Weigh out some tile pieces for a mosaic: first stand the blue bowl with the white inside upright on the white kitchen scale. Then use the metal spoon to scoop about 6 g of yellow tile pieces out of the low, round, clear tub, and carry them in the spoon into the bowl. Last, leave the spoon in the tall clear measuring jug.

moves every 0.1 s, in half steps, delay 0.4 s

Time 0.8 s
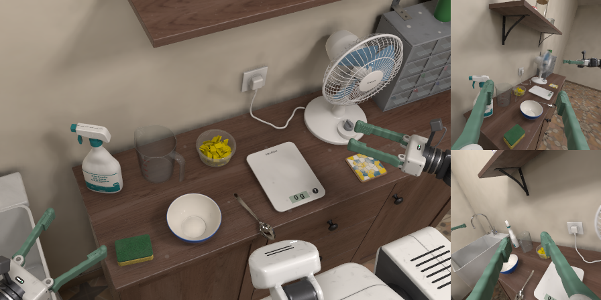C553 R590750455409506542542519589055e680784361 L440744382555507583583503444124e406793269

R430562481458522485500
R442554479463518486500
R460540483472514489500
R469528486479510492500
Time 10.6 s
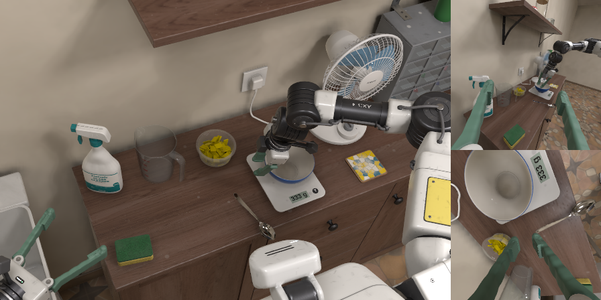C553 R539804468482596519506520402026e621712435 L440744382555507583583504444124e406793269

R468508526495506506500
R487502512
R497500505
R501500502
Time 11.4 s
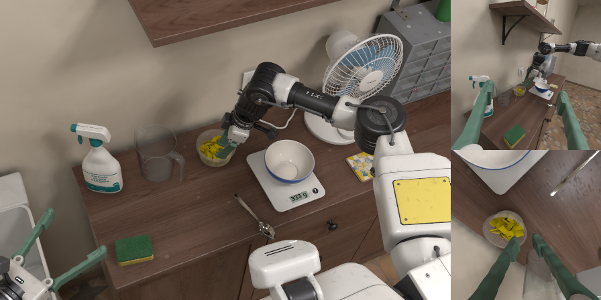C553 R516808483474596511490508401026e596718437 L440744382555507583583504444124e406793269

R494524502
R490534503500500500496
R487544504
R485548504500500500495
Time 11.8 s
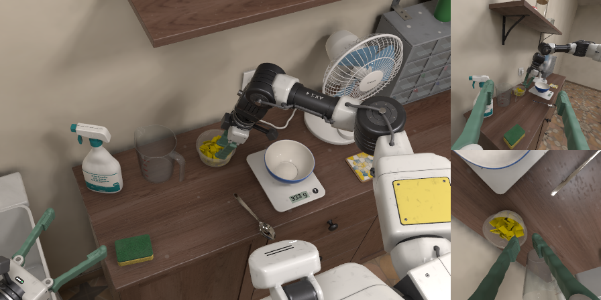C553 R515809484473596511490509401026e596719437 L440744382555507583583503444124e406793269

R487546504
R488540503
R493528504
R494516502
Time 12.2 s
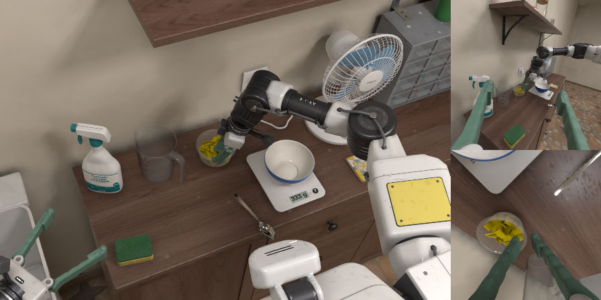C553 R513817484474596511490508401021e593723436 L440744382555507583583503444124e406793269

R498506501
hold
hold
R501500502500502500486
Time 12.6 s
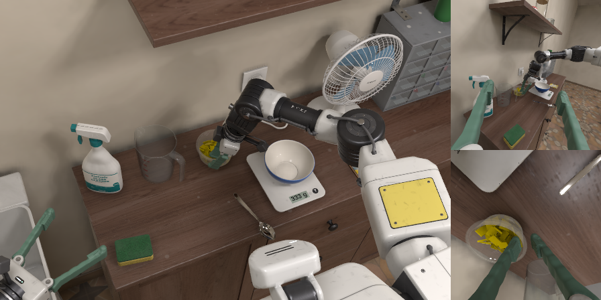C553 R511825485474596510490508401021e589728436 L440744382555507583583503444124e406793269

hold
hold
R499500498
hold
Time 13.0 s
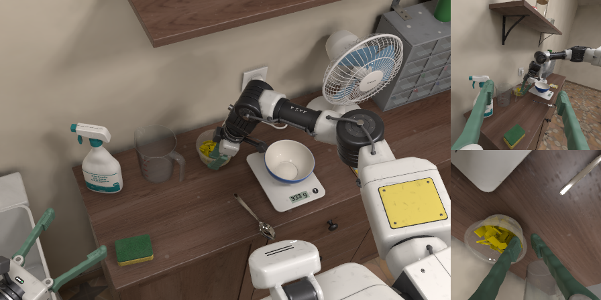C553 R511825485474596511490508401021e588729436 L440744382555507583583504444124e406793269

hold
hold
hold
R500492500
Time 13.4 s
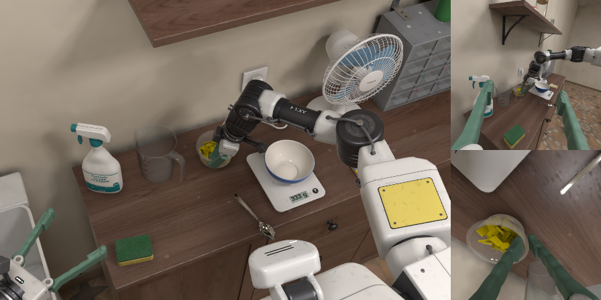C553 R511825485474596511489508401010e588729436 L440744382555507583583503444124e406793269

R500482500501498502500
R498464494e510472505
R497454484502500499500
R492462457502504499500
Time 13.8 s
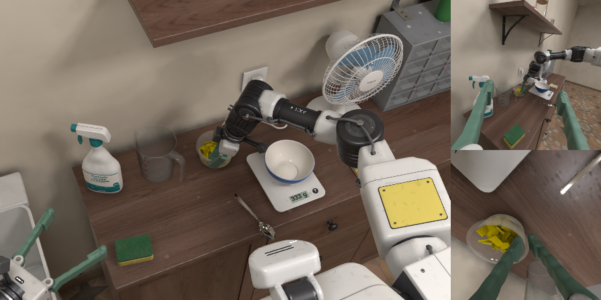C553 R511825485474596511489508401010e588729436 L440744382555507583583503444124e406793269

R488480429500504500500
R488492414500506500500
R487494412500506500500
R487496412498506501500
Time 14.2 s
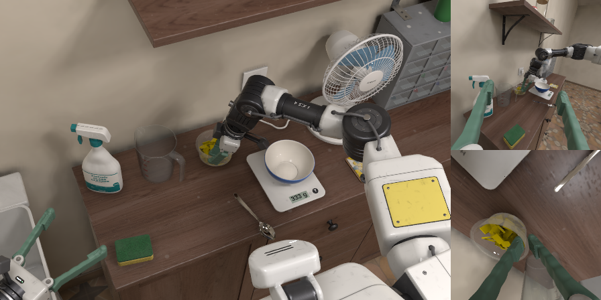C553 R510818483473596512489509401010e590724436 L440744382555507583583503444124e406793269

R487498412498506501500e506500500
R487500412500506500500e496498499
R487500412500506500500e491500498
R485500413500504500500e480500497
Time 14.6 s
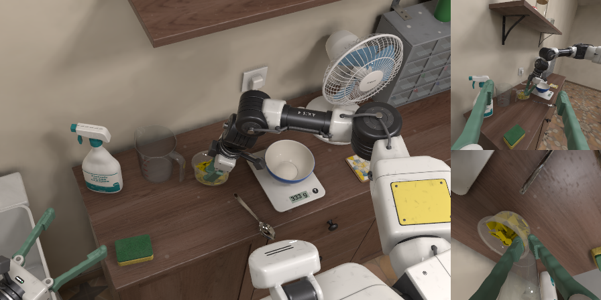C553 R507816464474596513484510402010e596724437 L440744382555507583583503444124e406793269

R487502412500504500500
R487502412500506500500
R487504412498506501500
R489510418498506501500e458498491
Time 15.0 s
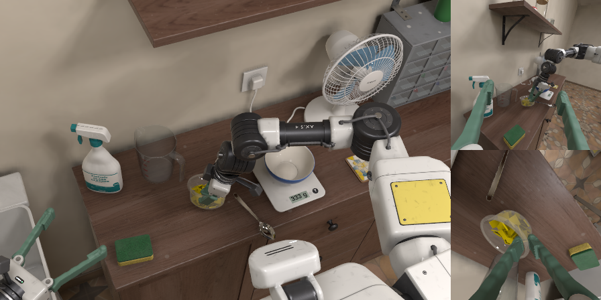C553 R505816445474596515479509403009e595724437 L440744382555507583583504444124e406793269

R490518428498504501500e453484489
R494530456e469494492
R499536482498502499500
R502530499
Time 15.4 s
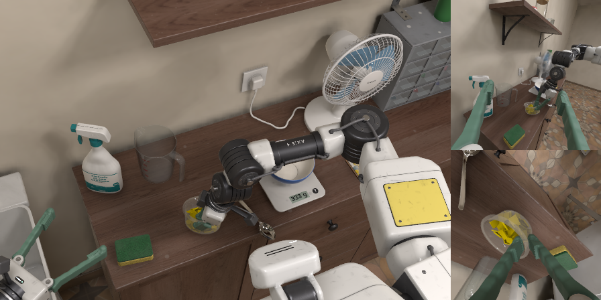C553 R502817426475595516475509404010e589725436 L440744382555507583583503444124e406793269

R501518502498500501510
R501508502
hold
hold
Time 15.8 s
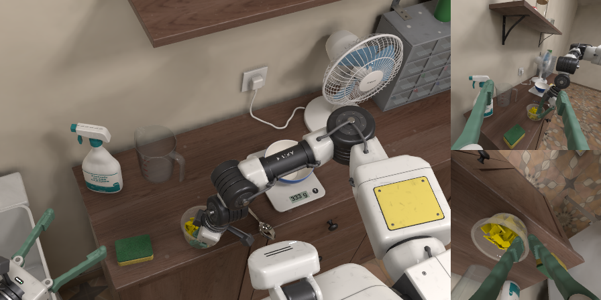C553 R500823418476596516473509404009e582725434 L440744381555507583583503444124e406793269

hold
hold
hold
hold
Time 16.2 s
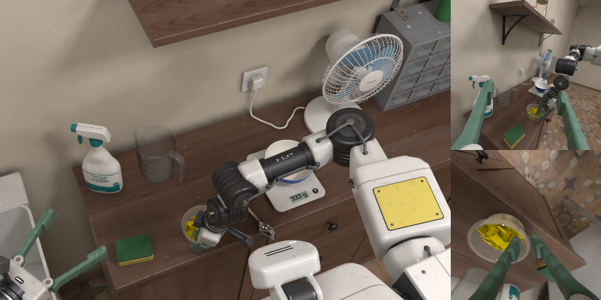C553 R500825418475596516473509404019e582727434 L440744381555507583583503444124e406793269

R503490497 L507510502
R507476496 L517522508498496501500
R513454494 L533540513494494502500
R519438493500502500506e515450502 L549556519492492502500
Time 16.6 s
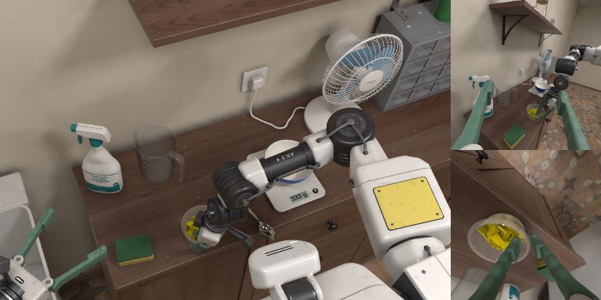C553 R500825418475596515473509404019e582727434 L440744382555507583583503444124e406793269

R535440506499510496500e518426499 L557568523492490502500
R551452525498522494511e527432499 L561576524492488502500e560548506
R566480548496534495500e547468505 L564580525492488502500e565552510
R575504566493540496500e561498509 L564580525490490503500e572550512
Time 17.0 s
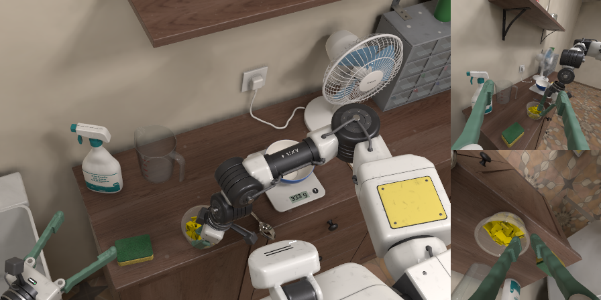C553 R503818417475596516473509404019e584723435 L445751384553510584585503447124e408796269

R578512575490544493500e559490508 L562578526490490503500
R577516571484546488500e545482504 L564578525490488503500
R569514559475540478500e512472497 L563578523490488503500
R562512549466534470500e475472493 L561576524490490503500
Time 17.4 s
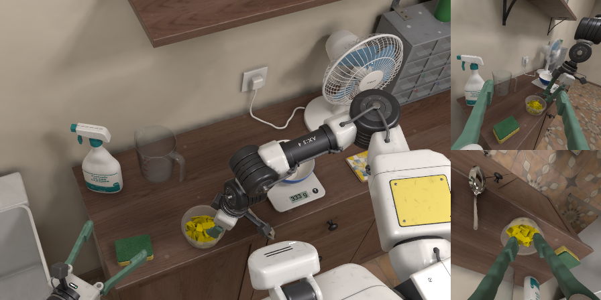C553 R514810424481597518455508411030e590712435 L459767389545515588589501454124e422806270

R546508537461526467500e443472489 L557572523490490503500
R534504525460520470497e418474482 L552568522493490504500
R530512516463516471497e405494482 L549566519492490502500
R525520516468514476500e402516476 L545562520492492502500
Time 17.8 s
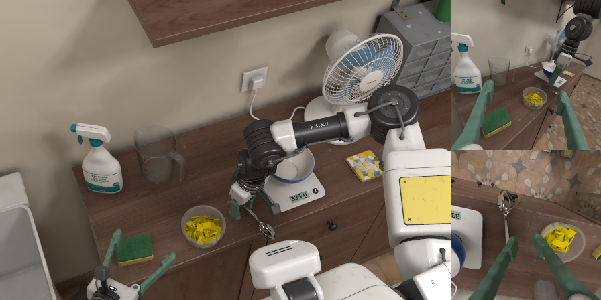C553 R531814438497600506430503428030e600708436 L473784395538522590592500461124e443817271

R520532513473512479496e402536476 L543560521494494502500
R511546509483508486500e428546481 L543566525496494501500
R503556503 L540566530496494501500e565486479
R502544499 L532554526e464502469
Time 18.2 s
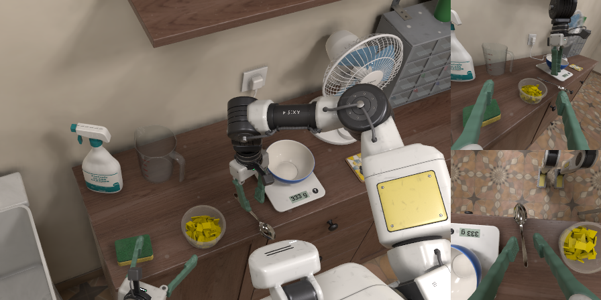C553 R539816444518595476420500440028e584704433 L484799399531527591595500468124e471821270

R498524501 L520542517e400508471
R496512499500500500500 L510536514e393506483
R498510501 L511536516e406502498
L517542522e418500511
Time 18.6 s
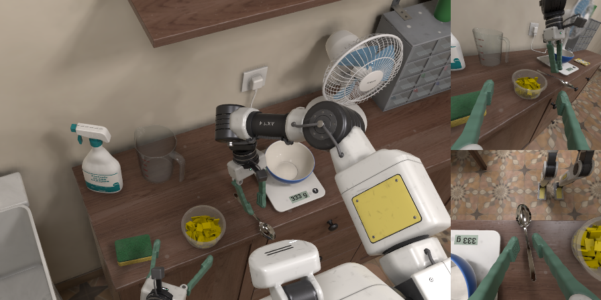C553 R541826445524591465417500444026e569713429 L494813405528531591596499471124e492819267

L520546525e435500519
R500500500 L514538519e461500517
L507524508e480500510
L503510503e491500505
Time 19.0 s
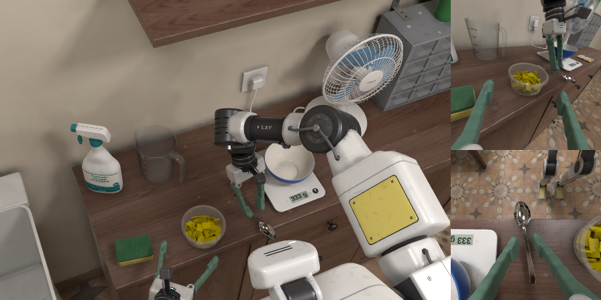C553 R541829445524591465418500443026e568716429 L497821409527531591596500472124e472820264

Le499500502
hold
hold
R500502500500500500497
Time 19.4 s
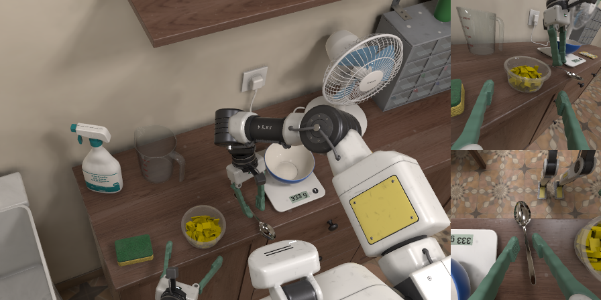C553 R541829445524591465418500443026e568716429 L500828412527531591596500472124e462820267

R500506500
R500510500
R498512501
R498512501
R498510499
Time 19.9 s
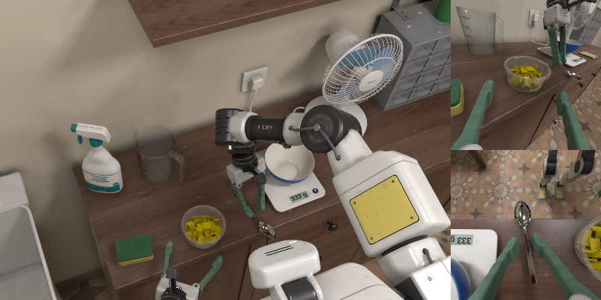C553 R541829445524591465417500444026e568717429 L500828413527531591596500472124e462820267

R500510500
R500512500
R500510500
R500506500
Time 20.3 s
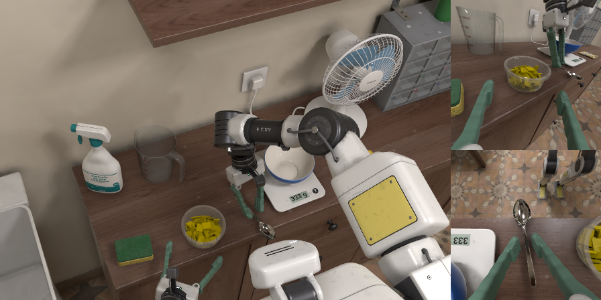C553 R540831445524591465417500443023e567719429 L500828413527531591596500472124e462820267

R500504500
R500504500
R500504500
R500504500
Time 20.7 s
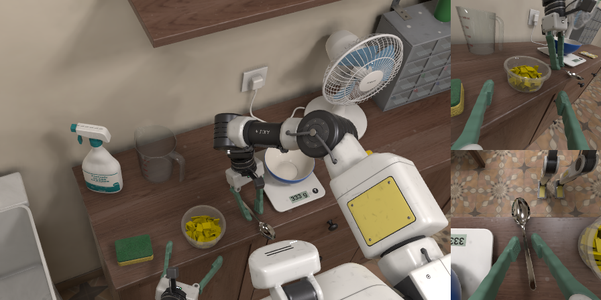C553 R540833445524591465417500444023e567720429 L500828413527531591596500472124e462820267

R500504500
R500500500
hold
hold
